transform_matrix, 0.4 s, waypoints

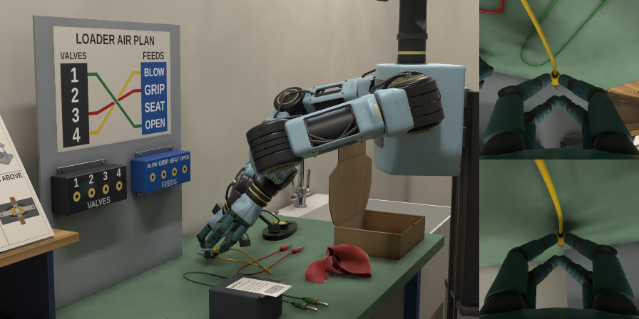R 539 -211 934, 50 -36 -79, 60 80 2, 6, tips 18 -9 130, 19 14 130, -19 5 130, -19 -5 130. L 486 -16 1004, 64 8 -77, -12 99 0, 7, tips 18 6 130, 19 -17 130, -19 -5 130, -19 5 130. Base. Camera 248 1607 1444, 11 -98 -15, -99 -11 0
right matrix: -0.622 0.602 0.501 0.539 0.484 0.798 -0.359 -0.211 -0.616 0.020 -0.788 0.934; gripper: 0.006; thumb: 0.018 -0.009 0.130; index: 0.019 0.014 0.130; middle: -0.019 0.005 0.130; ring: -0.019 -0.005 0.130
left matrix: -0.763 -0.118 0.635 0.486 -0.090 0.993 0.076 -0.016 -0.640 0.001 -0.769 1.004; gripper: 0.007; thumb: 0.018 0.006 0.130; index: 0.019 -0.017 0.130; middle: -0.019 -0.005 0.130; ring: -0.019 0.005 0.130
base: 0.000 0.000 0.000

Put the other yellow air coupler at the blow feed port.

right matrix: -0.653 0.548 0.523 0.472 0.438 0.836 -0.329 -0.154 -0.617 0.014 -0.786 0.997; gripper: 0.000; thumb: 0.018 0.014 0.117; index: 0.019 -0.020 0.109; middle: -0.019 -0.025 0.108; ring: -0.019 0.025 0.108
left matrix: -0.766 0.085 0.637 0.523 0.067 0.996 -0.053 0.034 -0.639 0.002 -0.769 1.076; gripper: 0.000; thumb: 0.018 -0.011 0.121; index: 0.023 0.010 0.117; middle: -0.019 0.018 0.114; ring: -0.019 -0.018 0.114
